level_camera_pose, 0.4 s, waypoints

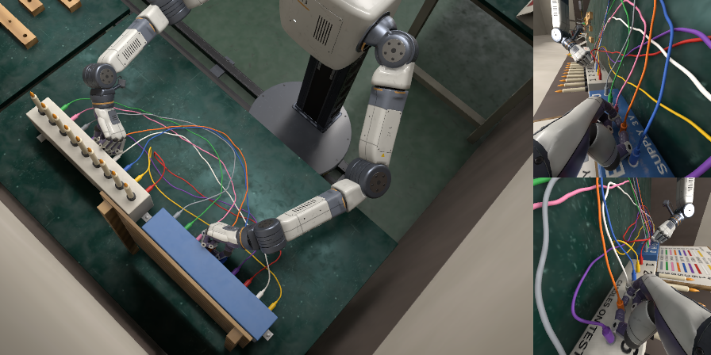R -353 1442 608, -47 70 -54, 79 6 -61, 1, tips 20 34 106, 18 57 108, 7 45 62, -10 43 56, -22 42 51. L -37 1442 315, -51 70 -50, 66 -6 -75, 1, tips 20 -35 106, 19 -58 107, 6 -45 63, -10 -43 56, -22 -42 51. Base. Camera 1490, 8 93 35, 100 -9 0
R412861402453570446579506439001t500500500i500500500m500500500r500500500l500500500 L491861329449570450566494425001t500500500i500500500m500500500r500500500l500500500 B500500500

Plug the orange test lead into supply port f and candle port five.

R410861401452570447578506438001t500515492i503485491 L490861327450570449567494426000t498485492i503515491r500501500l501501501
